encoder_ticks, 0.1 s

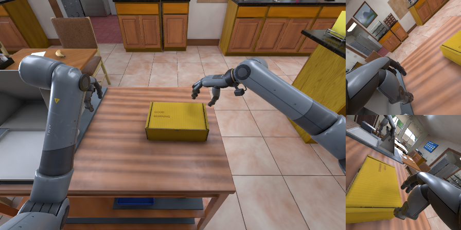R joints 47 54 -37 97 89 -57 -22, 647 -127 978, 9 19 -98, 49 84 21, 55, tips 17 11 124, 27 84 125, 6 83 124, -16 83 121. L joints 25 21 2 118 15 -100 10, 584 295 1021, 8 6 -100, -100 3 -8, 34, tips 17 -11 124, 26 -78 125, 6 -44 75, -13 -40 67. Torso joints 642. Base. Head 0 45. Camera 133 0 1399, 71 0 -71, 0 -100 0
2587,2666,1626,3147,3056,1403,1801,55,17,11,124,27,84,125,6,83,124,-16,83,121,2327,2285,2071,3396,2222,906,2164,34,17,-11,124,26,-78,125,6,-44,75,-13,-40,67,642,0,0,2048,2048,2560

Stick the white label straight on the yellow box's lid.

2589,2661,1625,3141,3058,1402,1790,55,17,11,124,27,83,125,6,83,124,-16,83,121,2271,2305,2093,3430,2132,938,2211,24,16,-19,124,25,-73,125,6,-44,75,-13,-40,66,642,0,0,2048,2048,2560
